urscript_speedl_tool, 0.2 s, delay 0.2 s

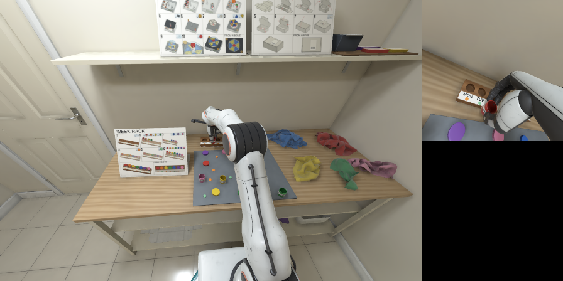R 14 633 805, 1 100 -1, 24 1 97, 28, tips 22 42 176, 34 92 178, 9 91 178, -14 60 80, -31 60 72. Base. Camera 736, 0 63 78, 100 0 0

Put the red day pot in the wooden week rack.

speedl(in_tool([0.121, 0.101, -0.014, -0.02, 0.02, -0.18]), a=5)
rq_move(229)
set_thumb([0.000, 0.000, 0.000])
set_index([0.000, 0.000, 0.000])
set_middle([0.000, 0.000, 0.000])
set_ring([0.000, 0.000, 0.000])
set_little([0.000, 0.000, 0.000])
set_base([0.000, 0.000, 0.00])
